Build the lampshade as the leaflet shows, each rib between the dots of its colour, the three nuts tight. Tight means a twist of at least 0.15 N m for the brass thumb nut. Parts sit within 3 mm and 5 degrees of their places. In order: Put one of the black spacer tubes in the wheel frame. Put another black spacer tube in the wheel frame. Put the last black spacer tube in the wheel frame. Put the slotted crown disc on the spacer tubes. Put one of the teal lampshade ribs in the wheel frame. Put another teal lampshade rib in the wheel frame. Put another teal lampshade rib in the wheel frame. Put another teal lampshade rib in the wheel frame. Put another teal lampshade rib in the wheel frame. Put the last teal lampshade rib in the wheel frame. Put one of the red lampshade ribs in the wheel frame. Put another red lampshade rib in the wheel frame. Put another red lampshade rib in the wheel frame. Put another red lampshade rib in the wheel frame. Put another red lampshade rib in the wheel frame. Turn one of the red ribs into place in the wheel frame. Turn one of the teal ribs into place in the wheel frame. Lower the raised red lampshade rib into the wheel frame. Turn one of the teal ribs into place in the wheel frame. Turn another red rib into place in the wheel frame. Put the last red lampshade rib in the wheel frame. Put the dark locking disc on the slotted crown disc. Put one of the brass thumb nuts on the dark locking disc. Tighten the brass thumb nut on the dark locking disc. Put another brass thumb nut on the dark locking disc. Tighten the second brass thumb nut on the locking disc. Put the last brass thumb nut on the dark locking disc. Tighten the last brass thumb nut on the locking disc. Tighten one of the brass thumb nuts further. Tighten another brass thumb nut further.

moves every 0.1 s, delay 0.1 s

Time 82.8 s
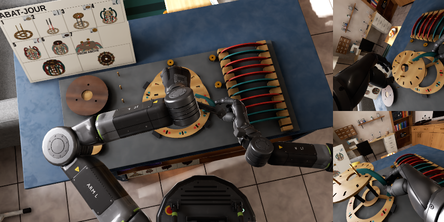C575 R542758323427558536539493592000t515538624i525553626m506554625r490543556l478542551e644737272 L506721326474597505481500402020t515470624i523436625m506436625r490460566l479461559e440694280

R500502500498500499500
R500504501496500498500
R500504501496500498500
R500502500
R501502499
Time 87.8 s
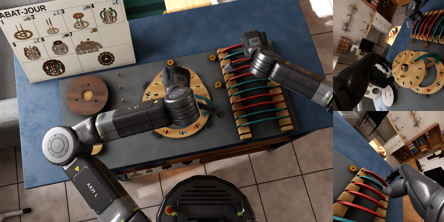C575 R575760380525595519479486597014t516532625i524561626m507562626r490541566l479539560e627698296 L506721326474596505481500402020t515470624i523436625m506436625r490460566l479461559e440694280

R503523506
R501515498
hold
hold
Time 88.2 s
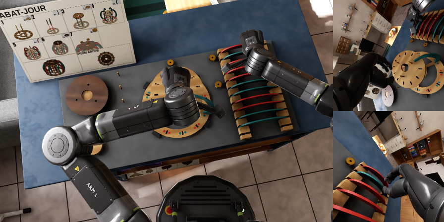C575 R576766382529594520477487596014t516532625i524561626m507562626r490541566l479539560e624702296 L506720326474597505481500402020t515470624i523436625m506436625r490460566l479461559e440694280

R500500499
hold
hold
hold
R501506499
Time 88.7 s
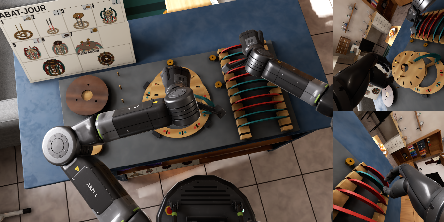C575 R576767382529594520477487596014t516532625i524561626m507562626r490541566l479539560e624702296 L506721326474597505481500402020t515470624i523436625m506436625r490460566l479461559e440694280

R502514499
R502517499
R502514500t499503500i500496500m499496500
R501508499t499506500i500494500m499494500
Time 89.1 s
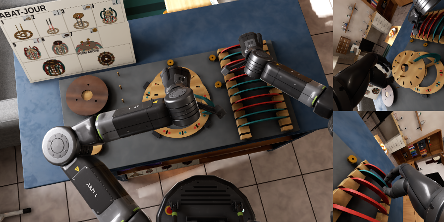C575 R576772382529594520477487596014t516532625i524561626m507562626r490541566l479539560e622706296 L506721326474597505481500402020t515470624i523436625m506436625r490460566l479461559e440694280

Ri500493500m500494500
Rt500506500i500493500m500494500
Rt500505499i500494499m500494499
Rt501505498i499496498m500498498r500500499
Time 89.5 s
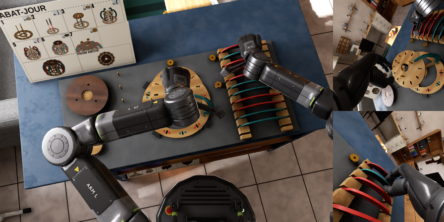C575 R576774382529594520477487596003t515537625i524555627m506555626r490541566l479539560e622706296 L506720326474597505481500402020t515470624i523436625m506436625r490460566l479461559e440694280

Rt502512495i498495497m500496497r500500497l500500498
Rt502518493i498492496m500494496
Ri498491496r500500497l501500497
Rm499493496r500500497
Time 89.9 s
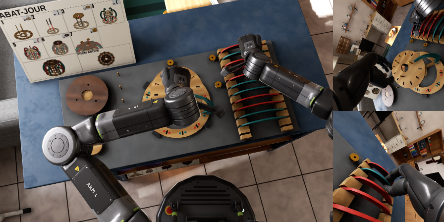C575 R576774382529594520477487596000t515539624i524554626m507554625r490541564l479539558e622706296 L506721326474597505481500402020t515470624i523436625m506436625r490460566l479461559e440694280

R500492500l501501497
R500477500r500500497e503486502
R500461498m499493497l500500498e508477502
R500450495499500502500r499500497l500500498e512472501
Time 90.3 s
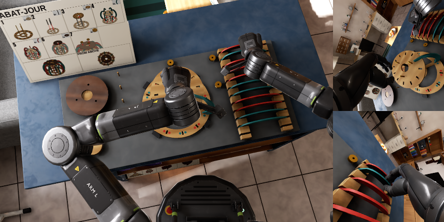C575 R576768382529594520477487596000t515539624i524554625m506554625r491541560l479540554e624701296 L506721326474597505481500402020t515470624i523436625m506436625r490460566l479461559e440694280

R497447487498499507500e521473497 L504497499501499497500
R493452475496499516500e530479493 L512492501502496491500
R489461463493500523500r500501498l500501498 L523486503503492483500
R486470455491500528500 L533479505504488476500e511502509
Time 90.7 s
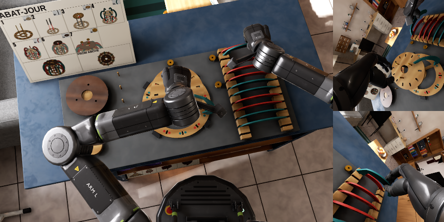C575 R574750377518597518477487596000t514539624i524553625m506554625r490540558l479540553e632693295 L508719326480598506484503401020t515470624i523436625m506436625r490460566l479461559e440694280

R485475451491499530500 L539476507505485470500e513505510
R484478450491499531500t503517494r500502499l500501499 L541475507506484468500e516508511
R484479450490500532500 L542479507506485469500e518513512
R483480450490500531500 L542486507506486471500e523517513
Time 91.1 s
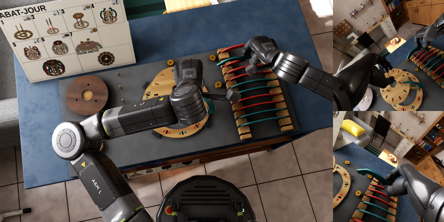C575 R565738355472596505482490598000t514539624i524553625m506554625r490542556l478541551e652695285 L527709330523596514510512401020t515470624i523436625m506436625r490460566l479461559e448698285

R485482455491499528500 L538496506505489476500e522519511
R487485464493499523500 L527509504503494487500e517517507
R491491476495500516500 L515515502501498496500e510512503
R495495488 L505510500
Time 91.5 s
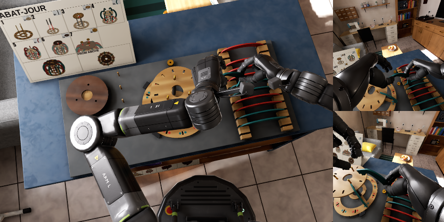C575 R559730338440580495485494599000t515539624i524554625m506555625r490543556l478542551e661700277 L542709333545586523526512404020t515470624i523436625m506436625r490460566l479461559e455704289

R498499496
R499499499500499501500
hold
R500499499
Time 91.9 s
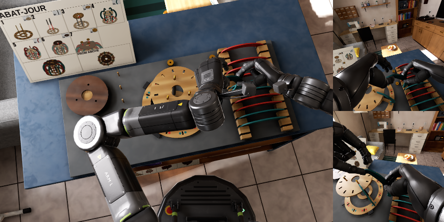C575 R558730336436577494484495599000t515539624i524554625m506555625r490543556l478542551e661701276 L542711333545586523526512404020t515470624i523436625m506436625r490460566l479461559e455705289

hold
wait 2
R499499499
R498499499
R498500499
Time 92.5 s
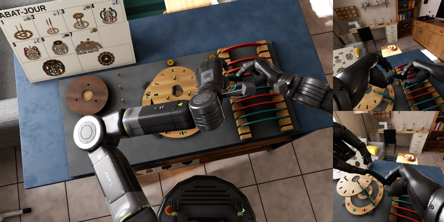C575 R557730336436577494484495599000t515539624i524554625m506555625r490543556l478542551e661701277 L542711333545586523526512404020t515470624i523436625m506436625r490460566l479461559e455705289

hold
hold
hold
L504504499500497500500
L509510499500495501500
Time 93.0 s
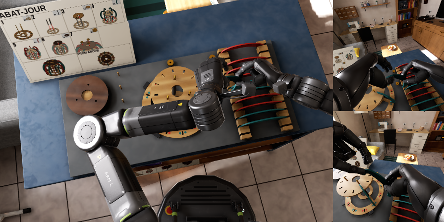C575 R557730336436577494484495599000t515539624i524554625m506555625r490543556l478542551e661701277 L542711333545586523526512404020t515470624i523436625m506436625r490460566l479461559e456705289

L511514500500496501500
L510514501
L508515501
L507514500t500497500i500503500m500503500
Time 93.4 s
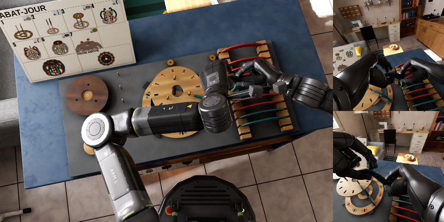C575 R557730337436577494484495599000t515539624i524554625m506555625r490543556l478542551e661701277 L547717334543587525530512406020t515470624i523436625m506436625r490460566l479461559e460708291

L504508500t500495500i500505500m500505500
Lt500495500i500505500
L500500499t500495500i500505500m500505500
Lt500495500i500505500m500505500
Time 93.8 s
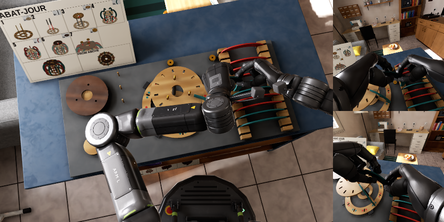C575 R557730337437577494484495599000t514539624i524554625m506554625r490543556l478542551e661701277 L548720334543587525530512406010t515466625i523441625m506441625r490460565l479461559e461710291

Lt500495500i500505500m500505500r500500501
Lt500495500i500506500m500505500
R499498499 Lt500499500m500501500
Lt500493497i499503498m500503498r500500499
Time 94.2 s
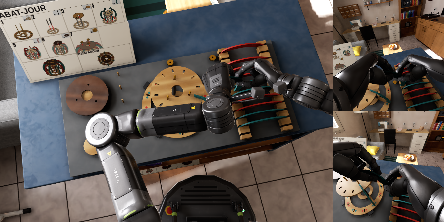C575 R557730336437577494484495599000t514539624i524554625m506554625r490543556l478542551e661701277 L548720334543587525530512406002t515462625i524445626m506445626r490460566l479461559e461710291

Lt501486494i498505496m500506496r500500497l500500497
Lt502481492i498507496m499508495
Rt503513495i498493497m500495497 Lt502483493m499507496r500500497
Rt501504499i499498499m500498499 Lr500500497l501499498
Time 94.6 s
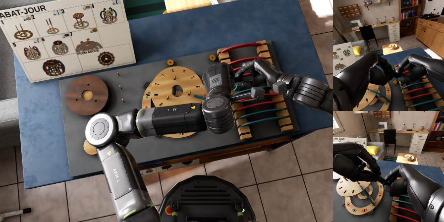C575 R557730337437577494484495599000t514539624i524554625m506554625r490543556l478542551e661701277 L548720334543587525530512405000t515461624i523445625m506446625r490460563l479461557e461710291

Rt500499500i500501500m500501500 Lt502484494i498508497m500507497l501499498
Rt500499500i500501500 Lr500500497l500499498
Rt500498500i500502500m500502500
Rt500498500i500502500m500502500 Lr500499497l500500498
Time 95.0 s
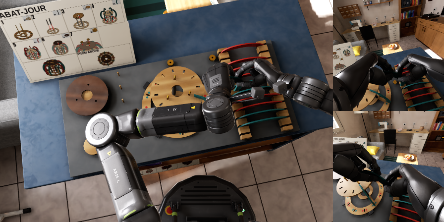C575 R557730337436577494484495599004t514537624i524556626m506556625r490543556l478542551e661701277 L548720334543587525530512405000t515461624i523445625m506446625r490460559l479459554e461710291

R501498499t500495500i500506500m500505500r500499501l500499501
R506492500t501495500i500506500m500505500r500499502l501497503 Lr500499498l500499498
R512486501500501500500r500498506l500499504 L499499500500499500500
R519490495500503501500r500499504l500499503 L494501507499495501500
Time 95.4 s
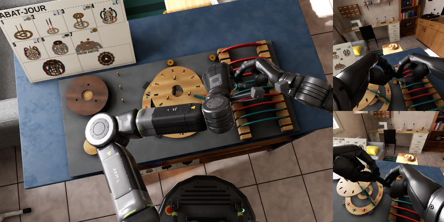C575 R560727337436577494485495599015t515532624i524562625m506562625r490541559l478540553e662699276 L548720334543587525531512406000t515461624i523445625m506446625r490459557l478459552e461710291

R523501486501506503500l501500505 L488505516497489503500r499499499l500500499
R521517477501508505500r500500502 L481509527495482506500e512493507
R516529471501509506500l501500504 L477514534494477508500e517491509
R513535468501510506500r500500502l500500502 L475522533494476510500
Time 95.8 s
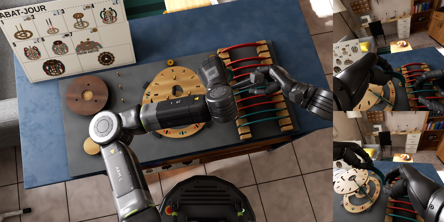C575 R568733329432573502496493600016t515531624i524562626m506562625r490541562l479539558e671704265 L541725345530591528551509415000t515461624i523445625m506446625r490458556l478458551e466708293

R512535468501510506500r500500502 L475531527493479511500
R512535468501510506500r500500502 L479538515493485511500
R512533469502509506500r500500502 L483542506493491509500
R509526474502508505500 L490533500495496506500
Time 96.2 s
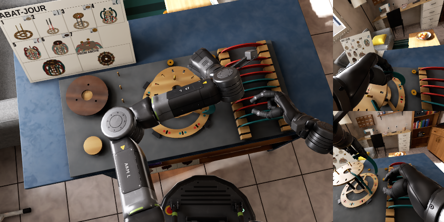C575 R574748317427566514511491599016t515531624i524562626m506562625r490541565l479539559e676715250 L532740353510597523568510427000t515461624i523445625m506446625r490458556l478459551e472711294

R506519481501506504500 L495520499e500506498
R503510490 L498509499e499501499
hold
R499500499
